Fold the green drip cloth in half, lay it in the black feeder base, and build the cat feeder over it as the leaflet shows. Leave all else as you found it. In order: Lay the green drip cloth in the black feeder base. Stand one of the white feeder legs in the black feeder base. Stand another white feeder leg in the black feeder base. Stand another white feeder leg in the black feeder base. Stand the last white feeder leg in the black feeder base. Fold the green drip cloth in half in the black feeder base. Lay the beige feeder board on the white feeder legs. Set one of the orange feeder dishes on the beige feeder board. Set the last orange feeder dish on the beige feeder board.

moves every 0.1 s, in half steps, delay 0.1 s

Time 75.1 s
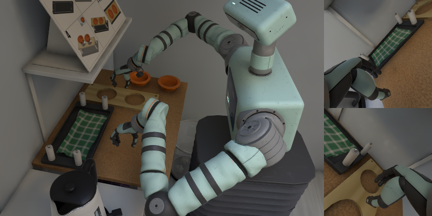C539 R470699525496600501402496520041t512513604i518567606m503567605e550636569 L484690431500600500598500482040t512487605i518434606m503434606e514669356

R502524504
R503508501
R504498498500500500500
hold
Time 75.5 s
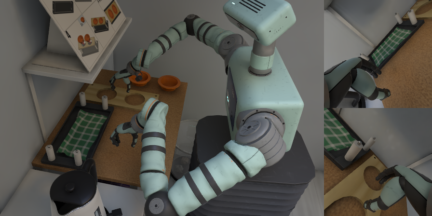C539 R470703526497600501402497520055t512506604i518573606m503573605e549639568 L484690431500600500598500482040t512487605i518434606m503434606e514669356

R501496497
R501502497
R502508499
R502518499
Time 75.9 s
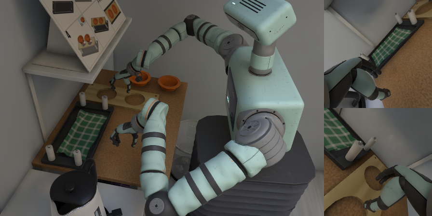C539 R470704526498600501402498520055t512505604i518573606m503573605e549639568 L484690431500600500598500482040t512487605i518434606m503434606e514669356

R504530498t500503500m500499500
R503534496t500508500i500495500m500493500
R501528497t500513500i500489500m500488500
R502518499m500488500
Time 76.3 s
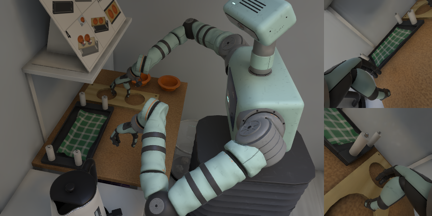C539 R470711526498600501402498520048t512510604i518571606m503570605e549643567 L484690431500600500598500482040t512487605i518434606m503434606e514669356

R503508496t500504500m500495500
Rt501500500i500498499m500499499
Rt501507499i500494499m501497499
Rt502514497i499490498m501494498
Rt502517496i499488498m500493498
R502498499t502517497
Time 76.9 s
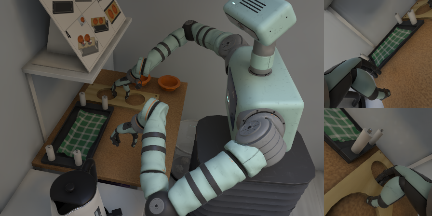C539 R470713526498600501402498520036t512516604i518564605m503564605e548645567 L484690431500600500598500482040t512487605i518434606m503434606e514669356

Rt502517497i500488498m500492499
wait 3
R502486499
R504470498
R502446499
